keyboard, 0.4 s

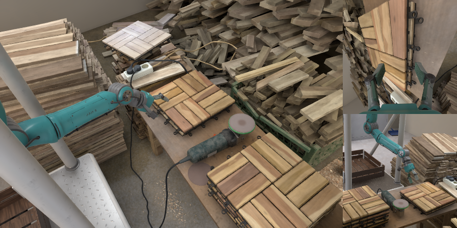R -102 796 763, 54 75 38, -61 67 -43, 73. Camera 882, -5 74 67, 100 7 0

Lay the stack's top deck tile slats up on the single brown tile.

> a13 r54 s11 z22
